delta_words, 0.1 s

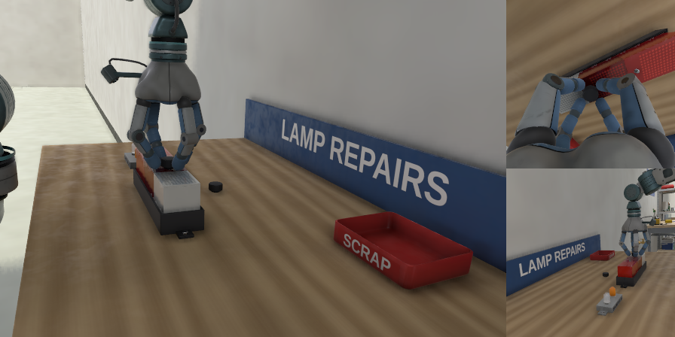R -135 180 703, 0 100 0, 73 0 68, 34, tips 0 -27 157, 27 0 157, 0 27 157, -27 0 157. Base. Camera 1130, 1 27 96, 100 -5 0

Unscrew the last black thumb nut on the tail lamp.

R right 0 cw 31 close 1t500500500i500500500m500500500r500500500 B500500500
